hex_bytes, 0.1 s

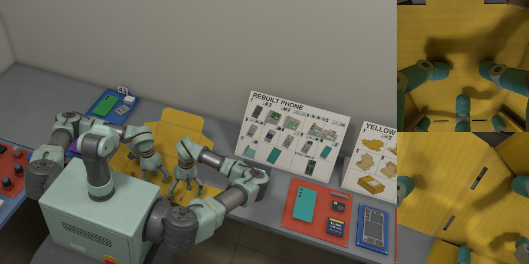R 19 1326 1004, 0 100 0, -94 0 34, 114, tips 0 -64 147, 56 32 146, -57 35 146. L -98 1332 1050, 21 97 -6, -16 10 98, 40, tips 0 28 145, 22 -13 145, -26 -15 147. Base. Camera 2151, 4 71 71, 100 -6 0

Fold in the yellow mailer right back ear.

80379F7CD7ED8147FD29E8008128018008008008057F2806800800800800800800AF1800800800800800800800800800800800800
